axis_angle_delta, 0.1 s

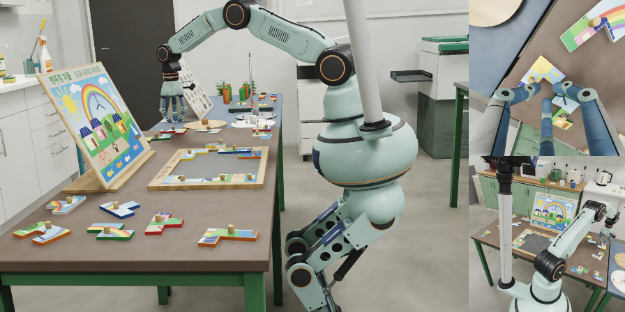R 563 -259 60, 0 0 -100, -14 99 0, 23, tips 0 -20 147, 17 10 147, -17 10 147. Base. Camera 142 1630 402, 10 -96 -26, -99 -9 -6

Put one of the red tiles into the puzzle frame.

position: 1.0 -2.7 -0.4; rotation: -0.11 -0.09 -0.99 3.7; gripper: 2.4; thumb: 0.0 -0.1 0.0; index: 0.0 0.1 0.0; middle: -0.1 0.1 0.0
base: 0.0 0.0 0.0
